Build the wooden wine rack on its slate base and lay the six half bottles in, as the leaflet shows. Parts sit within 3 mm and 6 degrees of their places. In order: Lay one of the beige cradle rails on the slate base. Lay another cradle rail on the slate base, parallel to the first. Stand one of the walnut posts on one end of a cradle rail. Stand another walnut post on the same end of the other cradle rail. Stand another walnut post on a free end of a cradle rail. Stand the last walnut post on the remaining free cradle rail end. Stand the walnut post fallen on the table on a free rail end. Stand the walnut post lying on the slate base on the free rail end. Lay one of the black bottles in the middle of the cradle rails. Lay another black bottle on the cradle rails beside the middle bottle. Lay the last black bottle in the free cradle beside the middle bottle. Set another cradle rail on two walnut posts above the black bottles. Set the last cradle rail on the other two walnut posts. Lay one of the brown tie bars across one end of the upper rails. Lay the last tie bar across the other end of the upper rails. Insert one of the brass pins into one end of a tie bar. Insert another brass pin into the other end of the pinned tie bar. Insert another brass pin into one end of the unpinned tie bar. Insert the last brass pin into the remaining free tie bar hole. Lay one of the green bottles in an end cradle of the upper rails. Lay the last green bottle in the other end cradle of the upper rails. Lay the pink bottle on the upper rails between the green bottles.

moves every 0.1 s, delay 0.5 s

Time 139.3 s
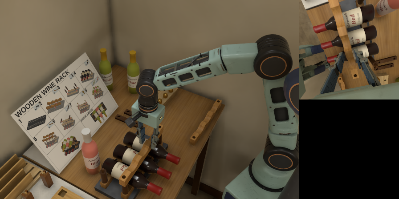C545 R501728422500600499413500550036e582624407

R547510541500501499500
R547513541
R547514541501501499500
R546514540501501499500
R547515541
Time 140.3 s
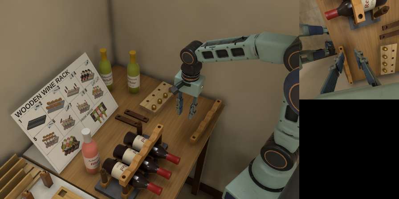C545 R545729461500600499415500552036e601620406

R523529521
R513524512
R505515505
R500507500
R499502500
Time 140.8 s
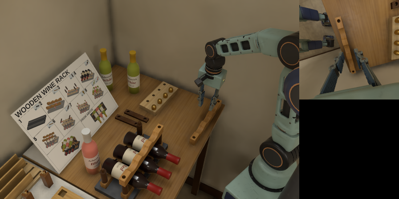C545 R567742481499600498416500555036e598622416

hold
R500500500
R500501499
R500506499
R499513499501500500500
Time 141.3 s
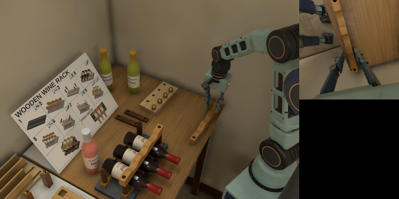C545 R571750484500600499416500555036e595623422

R499520499
R500523499
R500519500500501500500
R500513500
R500506500
hold
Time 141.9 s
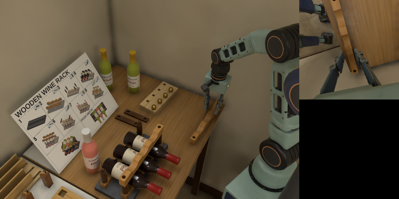C545 R571754484500600500416500555036e594624424

hold
R500499501500500500478
hold
R501500500
hold
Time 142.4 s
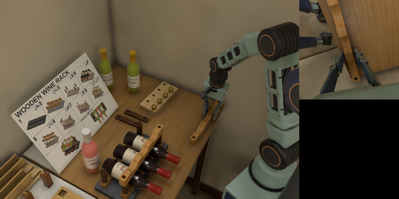C545 R571761483500600500417500555036e592626428

hold
hold
R500499500
R500495500
R499488500
R498476499
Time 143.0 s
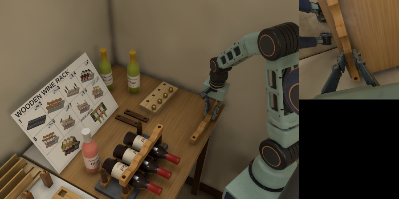C545 R571761484500600500417500555023e592626428

R496465498
R491455494500499500500
R484450490
R475451486
R467456482499499500500
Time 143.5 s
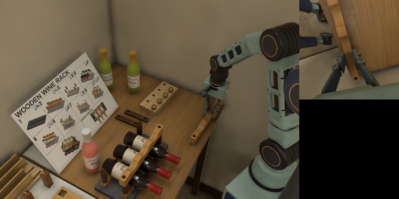C545 R570756484500600500417500555023e594624424

R459462477
R455470474499499500500
R451477473
R449483472
R448486472499499501500
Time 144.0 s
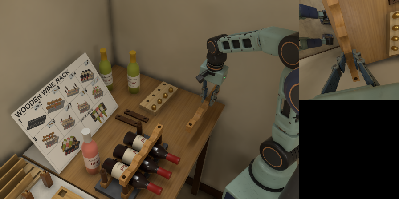C545 R558728476500600501416500554023e601620410

R448487472499498501500
R448488471
R448488471
R448488471500499501500
R448490471
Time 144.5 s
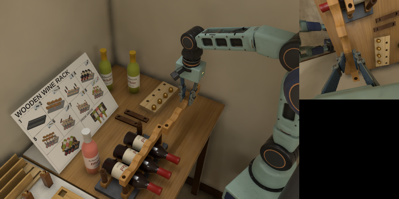C545 R533717462501600500415501553023e597620408

R448496471e467511504
R449502472499499501500e464513503
R454512474
R463521479500499501500
R474528486
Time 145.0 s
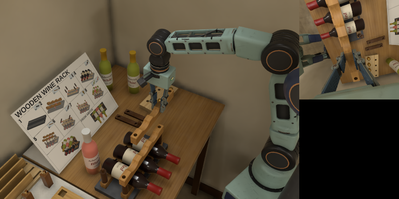C545 R502711444501600500414501551023e584624412

R485531492
R494525497
R499515499
R501507500
hold
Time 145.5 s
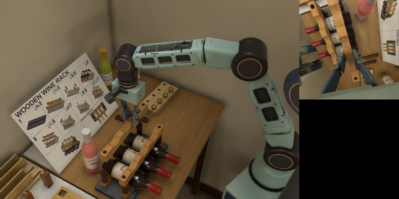C545 R482721432501600500413501550023e566631413

hold
hold
R500501501
R500502501
R500504501
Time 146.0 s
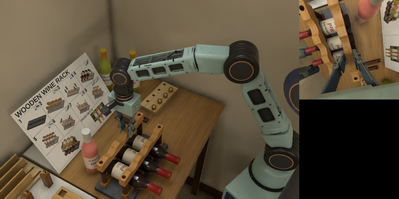C545 R481727432500600500414500550023e563633414

R500506501
R501508501
R501509501
R500508500
R500506500
R500504500
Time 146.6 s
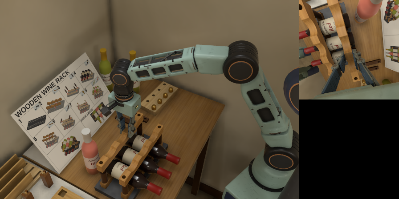C545 R481729432500600500414500550023e563633414

R500503500
hold
hold
hold
R500500500500500500512
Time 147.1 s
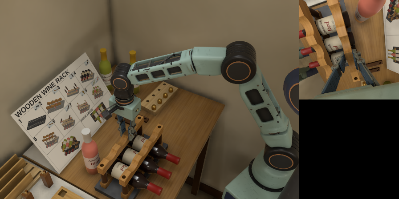C545 R481733433500600500414500550023e562634415

hold
hold
hold
hold
R500495500
R500488500
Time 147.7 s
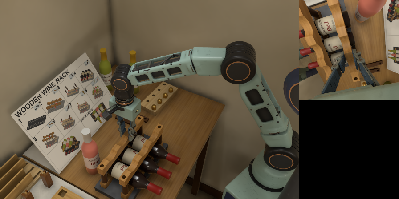C545 R481734433500600500414500550032e562634415

R500481500501501500500
R500477502500504500500
R499476509500509500500
R499479519500514500500
R498489530500520500500
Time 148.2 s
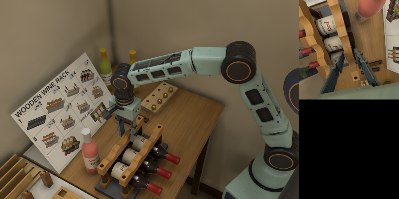C545 R481731433500600500413500550036e563634415

R498499537500524500500
R498506539500525500500
R498510538500527500500
R498513535500527500500
R498515533500527500500
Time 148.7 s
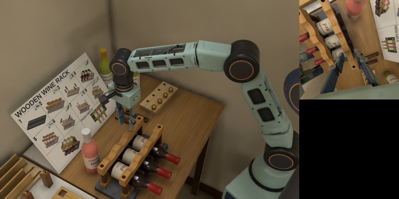C545 R480720440500600500426500568036e563634416

R499517533501528500500
R498520531501527501500
R498523527501526501500
R499527525501526500500
R499532523501526500500
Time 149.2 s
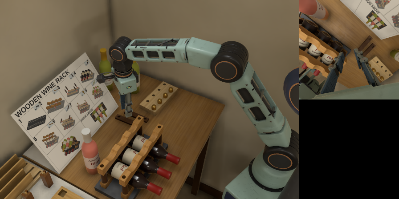C545 R479727463501600499474501597036e556640423

R499536519500526501500
R500535513500523501500
R500532508501517501500
R500524503501511501500
R500515501500506500500e494505497
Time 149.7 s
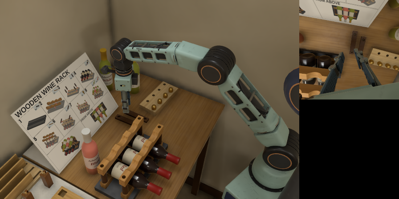C545 R478742477501600500524500597036e550649429

R500506500500503500500e496503497
hold
hold
hold
R499505500500500500497
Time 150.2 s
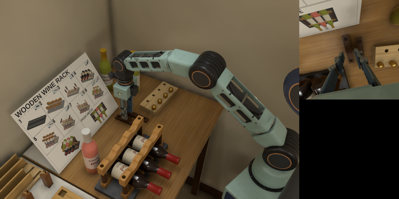C545 R478755480500600500547500588036e545655431

R499510499
R499516499
R499518499
R500515500
R500510500
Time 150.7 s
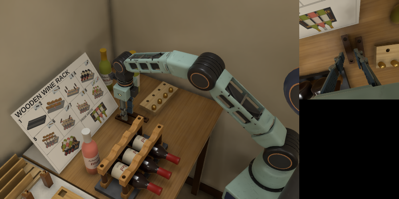C545 R478756480500600500548500588034e545656431

R500505500
hold
hold
hold
R500500500499500500483
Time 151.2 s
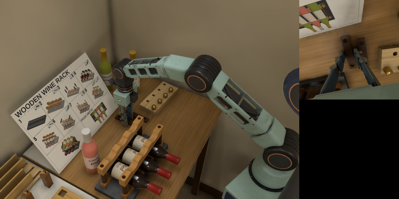C545 R478764479500600500548500588033e543658432

hold
R500500500500500500500
hold
hold
hold
R500496500500500500490
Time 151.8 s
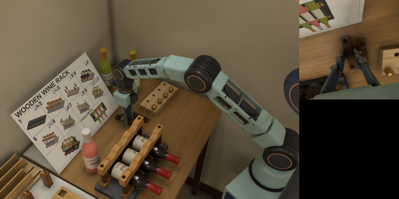C545 R478765479500600499548501588024e543659432

R500490500
R500479500
R501466499
R504454495
R507445491500501500500
R512441484
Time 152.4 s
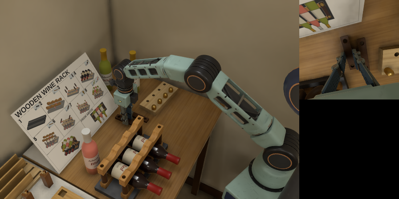C545 R478763479500600500548500588023e543658432

R517446477
R522454471
R526463464499501499500
R529472460
R530480457
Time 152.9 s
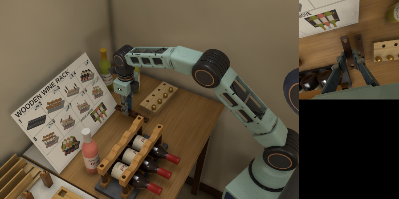C545 R480740476499600500549500587023e551646426

R527492461
R521507471
R512516482
R506517490
R502512497
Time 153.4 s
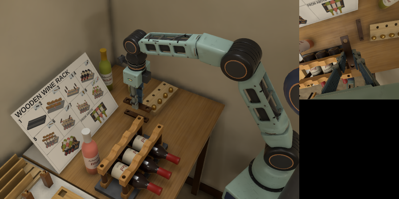C545 R494719458499600500549500587023e570629412

hold
hold
hold
hold
R500504500500501500500
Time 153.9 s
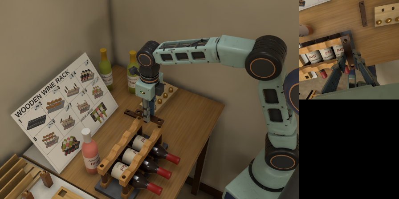C545 R502723446500600500549500587023e576626409

R500508499500501501500
R499509499
R500507500
R500505500
R500504500
hold
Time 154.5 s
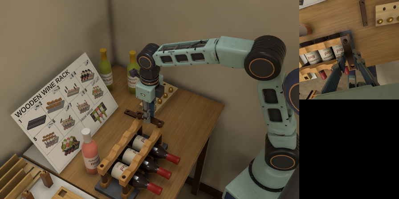C545 R502726446500600500550501587023e576626409

hold
R500501500500500500513
hold
hold
R500500500
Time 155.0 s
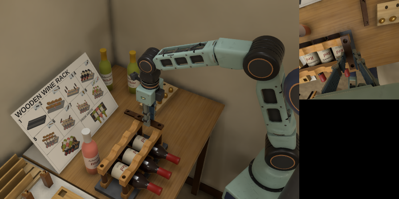C545 R502728446500600499550501587023e575626409

R500499500
R500494500
R500488501
R498481504
R497477509
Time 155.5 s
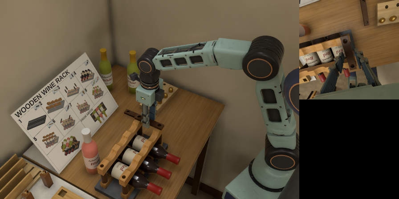C545 R502728446500600499550501587036e575626409

R493484521
R489495534
R484509545
R482520551e466523524
R483530552
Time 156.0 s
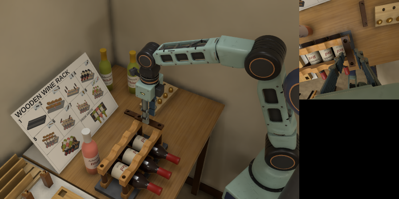C545 R501719449499600500550501587036e576626409

R484538548501500500500
R487545541
R489549531
R493549521
R496543511
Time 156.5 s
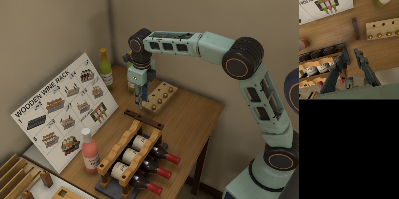C545 R492729474500600499550501587036e561636421

R498530504
R499519501
R500508500
R500503500
hold
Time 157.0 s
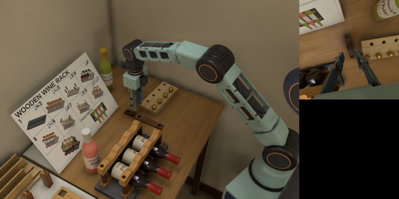C545 R488751487500600499550501586036e550651433

hold
R500504499
R500509499
R500515500
R500517500
R500514500
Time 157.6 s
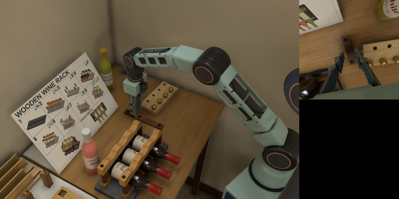C545 R488756487500600499550501586036e549652434

R500510500
hold
R500501500
R500500500
hold
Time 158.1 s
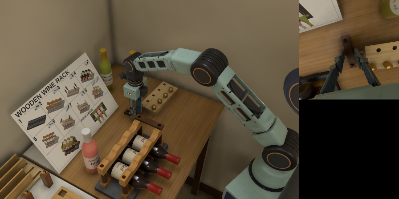C545 R487763487500600499550501586036e547655435

R500500500500500500480
hold
hold
hold
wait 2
R500499500
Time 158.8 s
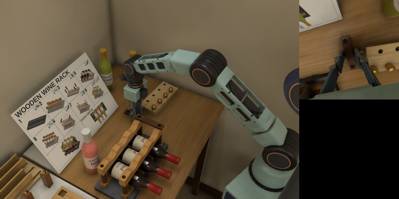C545 R488765487500600499550501586034e547655435

R500494500500500500490
R500487500
R500475500
R500464499
R499452495
R499445490
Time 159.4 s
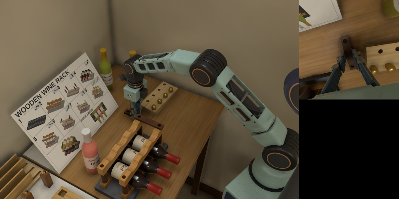C545 R488764487500600499550501586023e547655435

R497444482
R495448473
R493457462
R491465453
R490477446
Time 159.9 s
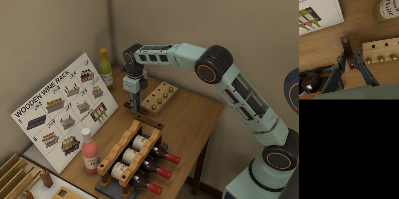C545 R487745485499600500550501586023e553647431

R489487443
R488494441
R488498440
R489501441e501495475
R489501439
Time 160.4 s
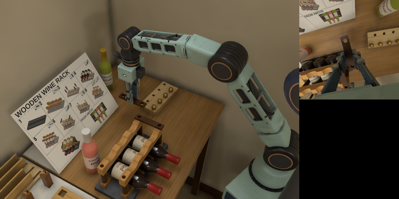C545 R484721466499600500550500586023e558637418

R488500440
R488501441
R488502441
R489503442
R491506450
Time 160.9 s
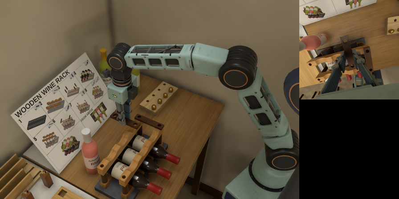C545 R478719433500600500550500587023e560633404

R493509461
R495510477
R498510489
hold
hold
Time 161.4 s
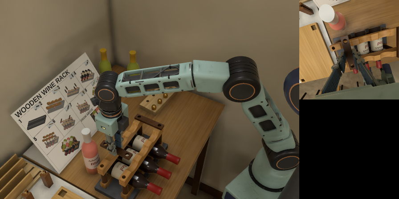C545 R472720401500600500550500587023e558635394

hold
hold
R500504500500499500500
R500508500
R500509501
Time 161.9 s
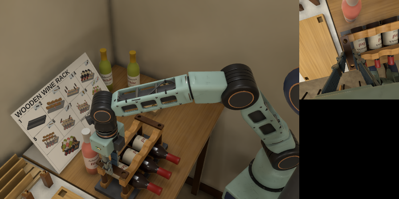C545 R471724392500600500550500587023e557636392

R500507501
R500505500
R500503499
hold
R500501500
